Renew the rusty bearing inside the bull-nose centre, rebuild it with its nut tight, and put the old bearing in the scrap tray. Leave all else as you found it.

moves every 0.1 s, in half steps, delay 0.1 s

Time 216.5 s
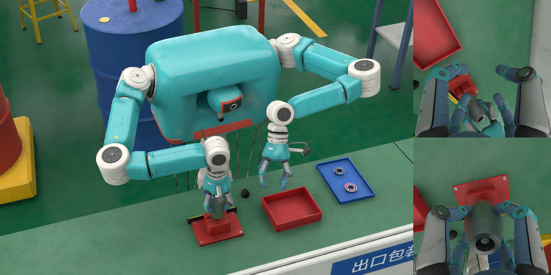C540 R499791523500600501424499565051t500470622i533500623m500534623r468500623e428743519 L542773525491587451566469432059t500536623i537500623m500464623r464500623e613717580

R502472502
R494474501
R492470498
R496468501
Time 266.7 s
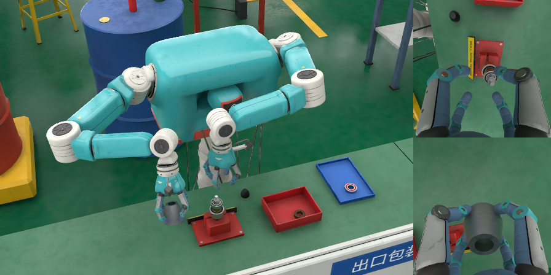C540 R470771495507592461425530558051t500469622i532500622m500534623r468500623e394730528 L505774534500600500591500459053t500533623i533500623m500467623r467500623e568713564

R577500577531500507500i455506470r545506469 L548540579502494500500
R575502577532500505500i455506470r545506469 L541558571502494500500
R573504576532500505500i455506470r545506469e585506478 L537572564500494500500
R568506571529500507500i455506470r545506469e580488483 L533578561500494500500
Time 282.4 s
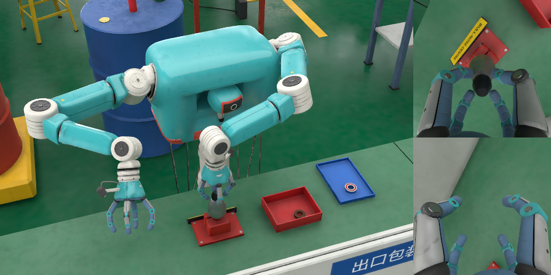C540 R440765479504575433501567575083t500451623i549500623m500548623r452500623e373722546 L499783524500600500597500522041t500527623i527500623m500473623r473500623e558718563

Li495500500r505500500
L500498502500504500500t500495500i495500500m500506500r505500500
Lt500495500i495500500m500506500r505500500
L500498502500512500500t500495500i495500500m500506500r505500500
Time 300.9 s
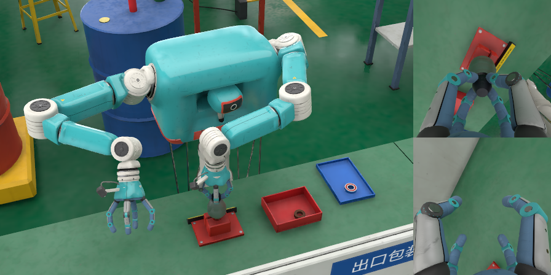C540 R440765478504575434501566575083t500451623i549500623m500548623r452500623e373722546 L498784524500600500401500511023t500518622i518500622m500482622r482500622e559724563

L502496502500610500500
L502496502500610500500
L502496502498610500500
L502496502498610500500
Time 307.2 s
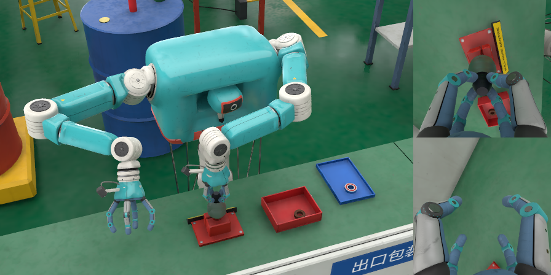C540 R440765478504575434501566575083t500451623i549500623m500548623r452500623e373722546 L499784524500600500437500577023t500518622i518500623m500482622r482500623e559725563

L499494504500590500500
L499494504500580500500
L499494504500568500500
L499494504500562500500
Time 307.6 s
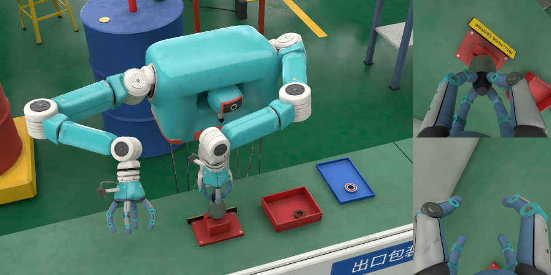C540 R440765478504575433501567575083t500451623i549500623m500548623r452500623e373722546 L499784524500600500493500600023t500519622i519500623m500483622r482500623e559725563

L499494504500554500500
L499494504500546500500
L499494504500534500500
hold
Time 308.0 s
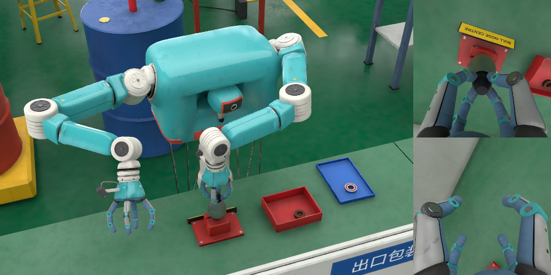C540 R440765478504575434501566575083t500451623i549500623m500548623r452500623e373722546 L499784523500600500522500597022t500519622i519500623m500483622r483500623e559725563

Lm500538465r540500463
hold
Lt500474484i463501473m500532476r533501475
L498494508500514500500t500490496i485500494m500513494r513500494
L496494507500516500500t500501500i500500501m500499500r499500500
L496496507t500502500i501500500m500498500r498500500
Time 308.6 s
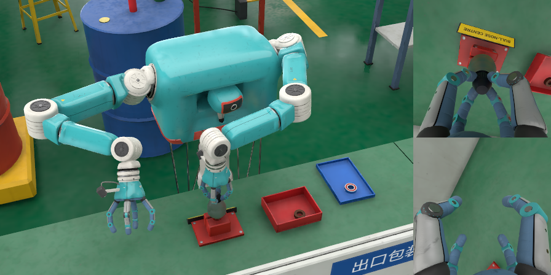C540 R440765478504575434501566575083t500451623i549500623m500548623r452500623e373722546 L499784523500600500524500597023t500520623i520500623m500484622r484500623e559725563

L496494507500512500500t500502500i502500500m500497500r497500500
L498478508t500503499i503500499m500497499r497500499
L499458504t500512500i513500499m500486499r486500499
L502438502m500484499r484500499
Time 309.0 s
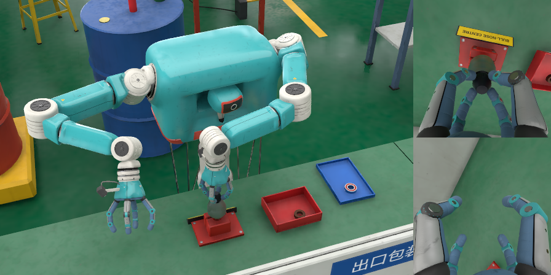C540 R440765479504575433501567575083t500451623i549500623m500548623r452500623e373722546 L498782524500600500530500595031t500523623i522500624m500479623r479500623e559724563

L506428501498500502500m500488500r488500500
L519446506487498505500m500494501
L532470511473496510500m500499501
L541486518468496513500
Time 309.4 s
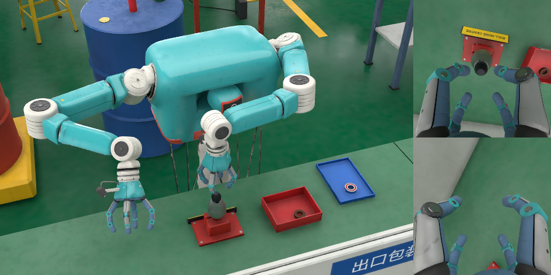C540 R440765479504575433501567575083t500451623i549500623m500548623r452500623e373722546 L500769524498600496530505595055t500534623i534500623m500466622r466500623e564717563

L543490518466496515500e595502514
L543492518466496515500
L543492518466496515500
L543492518466496513500
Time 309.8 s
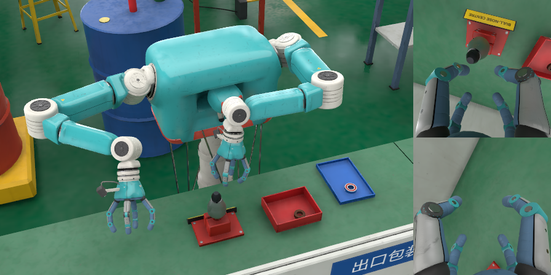C540 R440765479504575433501567575083t500451623i549500623m500548623r452500623e373722546 L509767527488595470525532591055t500534623i535500623m500466623r466500623e584716566

L543492518468496513500
L541494518468496513500
L538494515470496514500
L528494513477496509500
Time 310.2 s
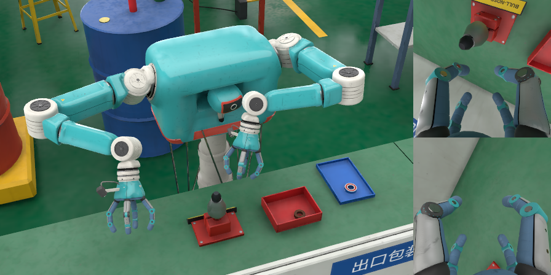C540 R440765479504575433501567575083t500451623i549500623m500548623r452500623e373722546 L519766530479583447517556581055t500534623i535500623m500466623r466500623e601718572

L519496508487498505500
L507496504493500503500
hold
hold
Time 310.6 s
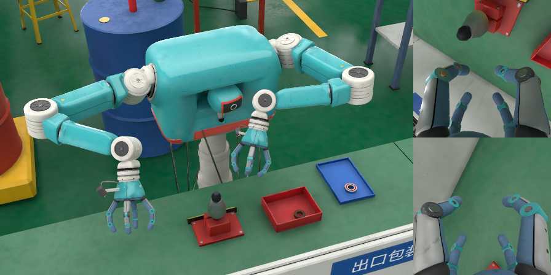C540 R440765479504575433501567575083t500451623i549500623m500548623r452500623e373722546 L523765531476575438513566574055t500534623i535500623m500466623r466500623e607720575

hold
hold
L500500502
hold
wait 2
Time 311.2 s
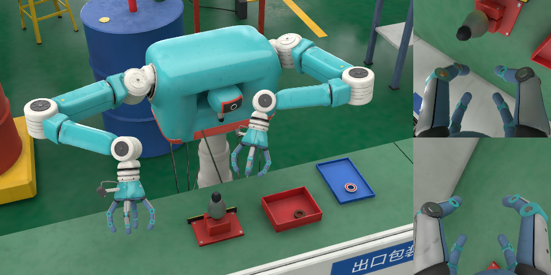C540 R440765479504575433501567575083t500451623i549500623m500548623r452500623e373722546 L523765531476574438513566574055t500534623i535500623m500466623r466500623e607721575

hold
hold
hold
hold
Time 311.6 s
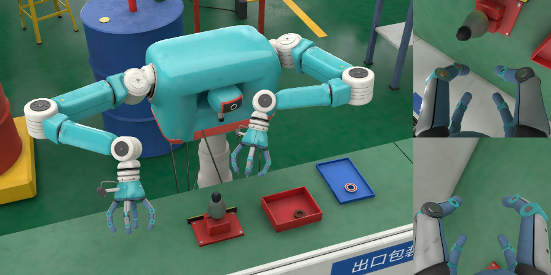C540 R440765479504575433501567575083t500451623i549500623m500548623r452500623e373722546 L523765531476574438513566574055t500534623i535500623m500466623r466500623e607721575

hold
hold
hold
hold
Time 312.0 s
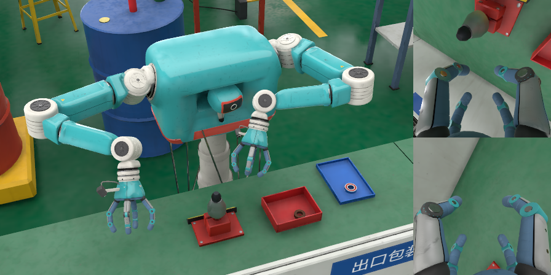C540 R440765479504575433501567575083t500451623i549500623m500548623r452500623e373722546 L523765531476574438513566574055t500534623i535500623m500466623r466500623e607721575

done
